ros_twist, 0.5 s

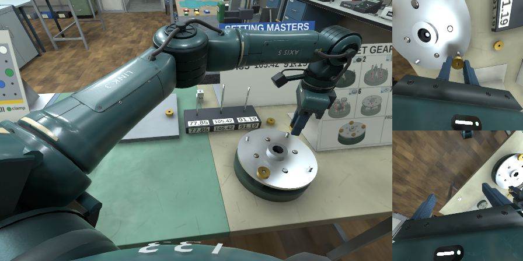R 382 -292 334, 0 0 -100, 0 100 0, 110. L 559 0 106, -1 0 -100, 98 20 -1, 28. Base. Head 30 43. Camera 101 42 443, 63 37 -69, 51 -86 0

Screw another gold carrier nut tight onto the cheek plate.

right_twist: {linear: {x: 0.000, y: 0.000, z: 0.000}, angular: {x: 0.00, y: 0.00, z: 0.00}}
right_gripper: {position: 0.110}
left_twist: {linear: {x: 0.002, y: -0.005, z: -0.002}, angular: {x: 0.00, y: 0.00, z: 0.02}}
left_gripper: {position: 0.017}
cmd_vel: {linear: {x: 0.000, y: 0.000}, angular: {z: 0.000}}
head: {pan: 0.00, tilt: 0.00}
